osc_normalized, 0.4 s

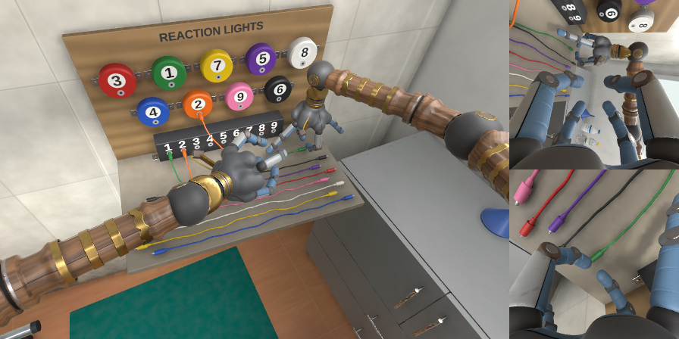R 842 -282 34, 0 0 -100, 100 4 0, 20, tips 0 -19 163, 144 0 159, 0 20 163, -146 0 157. L 650 -47 238, 51 -79 -34, 72 18 67, 55, tips 0 37 179, 37 0 179, 0 -37 179, -37 0 179. Base. Camera 169 184 821, 60 -24 -77, -33 -94 4

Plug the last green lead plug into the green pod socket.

[-0.001, -0.003, -0.189, 0.002, 0.003, -0.020, 0.80, 0.000, 0.000, 0.000, 0.000, 0.000, 0.000, 0.000, 0.000, 0.000, 0.000, 0.000, 0.000, 0.000, 0.000, 0.000, 0.000, 0.000, 0.000, 0.44, 0.000, 0.000, 0.000, 0.000, 0.000, 0.000, 0.000, 0.000, 0.000, 0.000, 0.000, 0.000, 0.000, 0.000, 0.000]
